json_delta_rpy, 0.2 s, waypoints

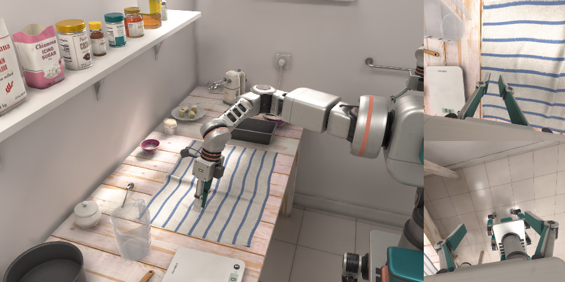R 489 74 996, 0 0 -100, 0 -100 0, 144. L -205 752 886, -19 15 -97, 96 -17 -22, 24. Camera -1096 384 1720, 80 29 -52, 34 -94 -1

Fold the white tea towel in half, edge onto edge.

{"right": {"position": {"x": -0.2, "y": 0.1, "z": 0.1}, "rotation": {"roll": 0.1, "pitch": 0.0, "yaw": 0.0}}, "left": {"position": {"x": -11.3, "y": -65.1, "z": -2.1}, "rotation": {"roll": -2.7, "pitch": -3.6, "yaw": 4.1}}}
